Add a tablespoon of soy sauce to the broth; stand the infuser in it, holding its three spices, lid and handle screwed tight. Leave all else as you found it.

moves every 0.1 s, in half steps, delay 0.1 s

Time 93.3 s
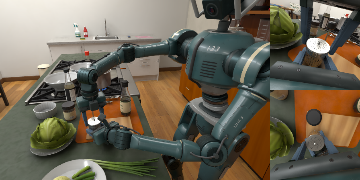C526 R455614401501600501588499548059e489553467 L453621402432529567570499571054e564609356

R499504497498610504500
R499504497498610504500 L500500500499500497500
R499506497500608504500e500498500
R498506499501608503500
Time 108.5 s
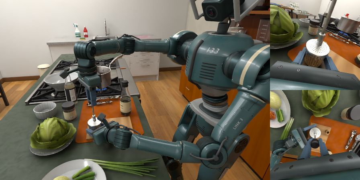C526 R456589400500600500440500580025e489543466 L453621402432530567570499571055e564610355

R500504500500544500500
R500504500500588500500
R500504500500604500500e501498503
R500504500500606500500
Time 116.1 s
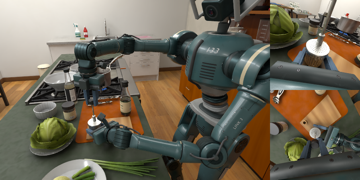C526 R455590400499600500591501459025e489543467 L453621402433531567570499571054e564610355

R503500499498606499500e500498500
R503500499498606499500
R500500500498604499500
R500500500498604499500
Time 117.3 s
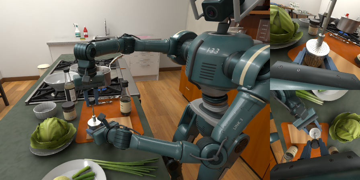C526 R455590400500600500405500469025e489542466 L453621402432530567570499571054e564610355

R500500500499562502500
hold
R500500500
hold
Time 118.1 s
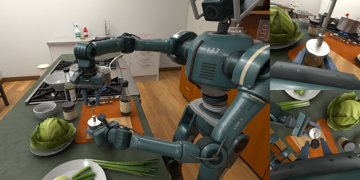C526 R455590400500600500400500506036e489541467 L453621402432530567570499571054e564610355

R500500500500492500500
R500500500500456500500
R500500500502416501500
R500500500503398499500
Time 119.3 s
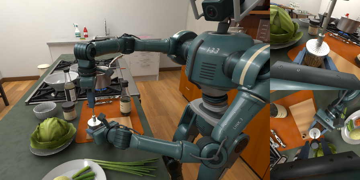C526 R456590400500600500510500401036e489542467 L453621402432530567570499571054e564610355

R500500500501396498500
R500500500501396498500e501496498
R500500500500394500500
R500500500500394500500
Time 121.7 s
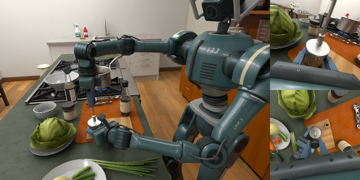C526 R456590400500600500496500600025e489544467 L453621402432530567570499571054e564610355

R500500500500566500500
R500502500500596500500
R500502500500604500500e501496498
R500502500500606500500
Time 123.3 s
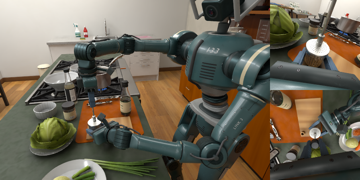C526 R455590400499600501534501406025e489543466 L453621402432530567570499571054e564610355

R500502500498606499500e500496500
R501502498497604501500
R501500498497604501500
R500502500498606499500
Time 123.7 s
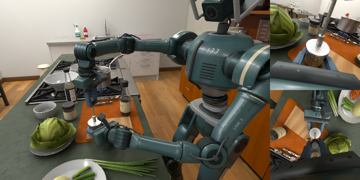C526 R456590400500600501448500415025e489542466 L453621402432530567570499571054e564610355

R500502500498606499500
R500502500499606502500e500492500
R500500500499606502500
R500500500498582499500
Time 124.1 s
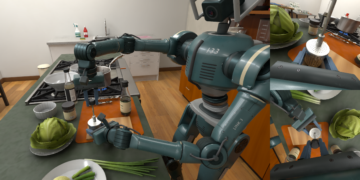C526 R456590400500600500402500479025e489542466 L453621402432530567570499571054e564610355

R500500500498538499500
R500500500500510500500
hold
hold
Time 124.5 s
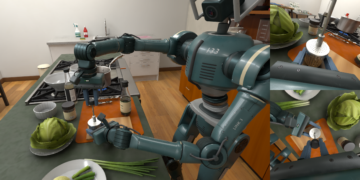C526 R455590400500600500400500506025e489542467 L453621402432530567570499571054e564610355

R500500500498500499511
hold
hold
hold
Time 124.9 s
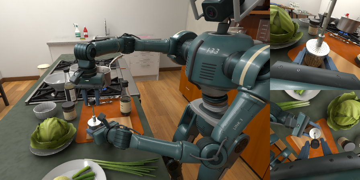C526 R455590400500600500400500506036e489542467 L453621402432530567570499571054e564610355

R500500500500476500500
R500500500500432500500
R500502500503404499500
R500502500503396499500e502496496
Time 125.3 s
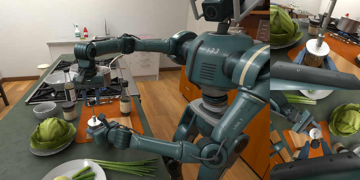C526 R456590400500600500404500473036e489542467 L453621402432530567570499571054e564610355

R501500498500394500500
R500498500500394500500
R499500502501394498500
R500500500501396498500
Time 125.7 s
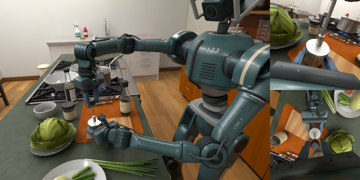C526 R456590400500600500452500412036e489542467 L453621402432530567570499571054e564610355

R500500500500396500500e499498502
R500500500500394500500
R500500500500394500500
R500500500501394498500
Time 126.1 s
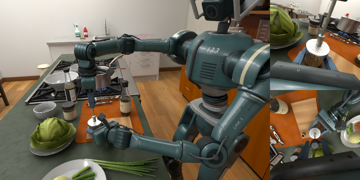C526 R456590400500600500530500405036e489543467 L453621402432530567570499571054e564610355

R500500500501394498500e501498498
R500500500500394500500
R500500500500396500500
R500500500500396500500e499496497
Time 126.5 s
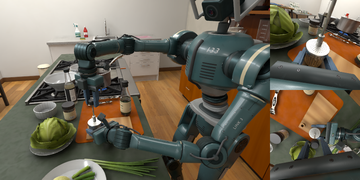C526 R456590400500600500589500455036e489543467 L453621402432530567570499571054e564610355

R500500500500394500500
R500500500500394500500
R500500500503394499500
R500500500502394501500
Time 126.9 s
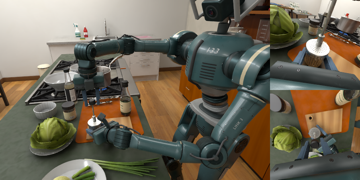C526 R456590400500600500594500533036e489543467 L453621402432530567570499571054e564610355

R500500500500394500500e499498502
R500500500501396498500
R498500499501396498500
R500502500500394500500e499500502
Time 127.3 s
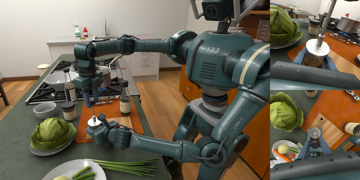C526 R456590400500600500551500586036e489543466 L453621402432530567570499571054e564610355

R500500500500418500500
R500498500500460500500
hold
hold
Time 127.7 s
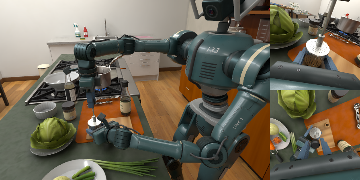C526 R456590400500600500495500600036e489543466 L453621402432530567570499571054e564610355

R500502500500502500478
hold
R500500500
hold
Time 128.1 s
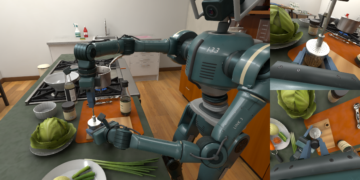C526 R455590400500600500496500600026e489543466 L453621402432530567570499571054e564610355

R500500500500506500500
R500500500500544500500
R500500500500584500500
R500500500500602500500e501494498
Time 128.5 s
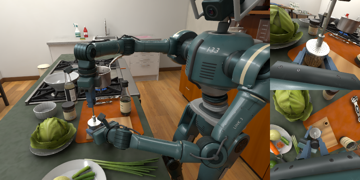C526 R455590400500600500510500599025e489544466 L453621402432530567570499571054e564610355

R500500500500606500500
R500500500500606500500
R500500500500606500500
R502500501500606500500e500496500
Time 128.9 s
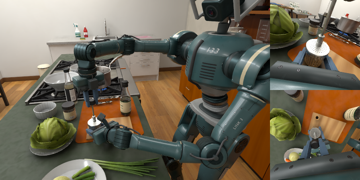C526 R455590400500600500578500563025e489543466 L453621402433530567570498571054e564610355

R502500501500606500500
R502500501500604500500
R500500500498604499500
R501500498498606499500e500496496
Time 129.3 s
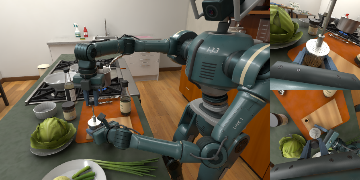C526 R455590400499600500598501479025e489543467 L453621402433530567570499571054e564610355

R501500498498606499500
R501500498498606499500
R500500500498606499500e500498500
R502500501498606499500
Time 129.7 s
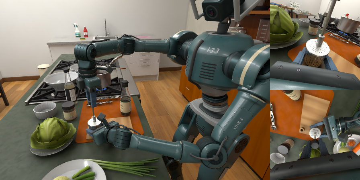C526 R455590400499600501552501415025e489543466 L453621402432530567570499571054e564610355

R503500499498606499500
R501500498498604499500e501498503
R501500498498604499500
R500500500497606501500
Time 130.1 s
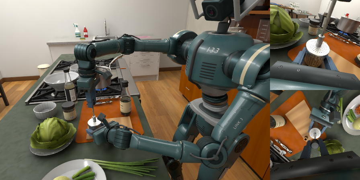C526 R455590400500600501475501403025e489543466 L453621402432530567570499571054e564610355

R500500500497606501500e499496502
R500500500498606499500
R500500500498606499500
R500500500499606502500
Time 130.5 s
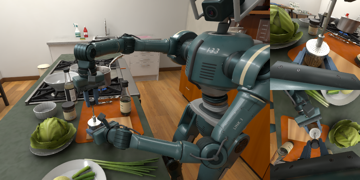C526 R456591400500600500413500450025e489542466 L453621402433530567570499571054e564610355

R500500500499598502500
R500500500500562500500e501492498
R500500500500526500500
R500500500
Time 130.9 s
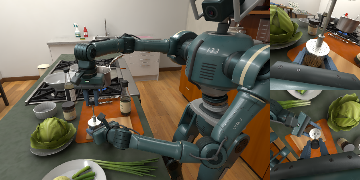C526 R456591400500600500400500504025e489542467 L453621403433530568571499570054e564610355

hold
R499500502500500500527 L498500499500498500527
hold
R500500500 L500500500
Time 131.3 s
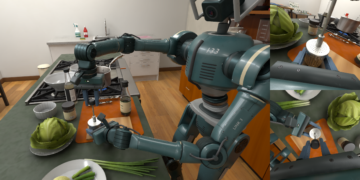C526 R456591400500600500400500505035e489542467 L453621402433530567571499571059e564610355

hold
hold
hold
R500500500500494500500 L502500496
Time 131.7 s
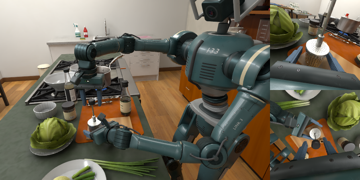C526 R456591400500600500400500505052e489542467 L453621403432530567570499571081e564610355

R500500500500458500500 L513494486
R500500500501420498500 L528488474
R500500500500404500500 L539484461
R501502498499400502500 L544480455
